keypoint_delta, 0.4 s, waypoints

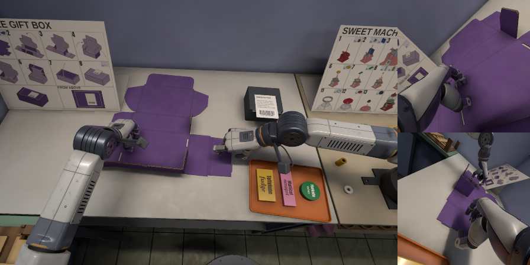R 114 606 262, -18 98 2, -98 -18 9, 25, tips 16 19 106, 16 75 107, 6 44 74, -10 40 66, -21 39 60. L -209 615 313, 0 100 -1, -4 -1 -100, 32, tips 16 -24 123, 22 -71 124, 6 -71 124, -10 -41 65, -21 -39 58. Camera 631, 2 87 50, 100 -3 0

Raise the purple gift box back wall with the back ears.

R498515502497499500506501499t500500500i500500500m500500500r500500500l500500500 L501520500498497484500501500t499505501i501496501m500497501r500500499l500500500
